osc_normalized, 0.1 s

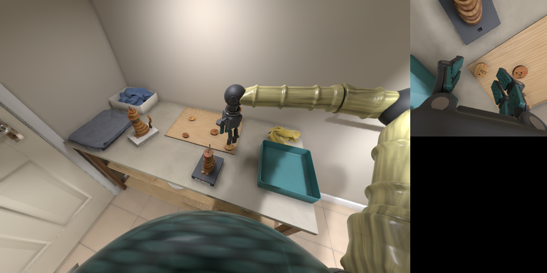R 629 -79 143, 0 0 -100, 91 41 0, 71. Base. Head 4 46. Camera 130 5 656, 69 5 -72, 7 -100 0

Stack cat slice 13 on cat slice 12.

[0.051, -0.034, -0.097, 0.002, -0.003, -0.069, -0.27, 0.000, 0.000, 0.000, 0.000, 0.000]
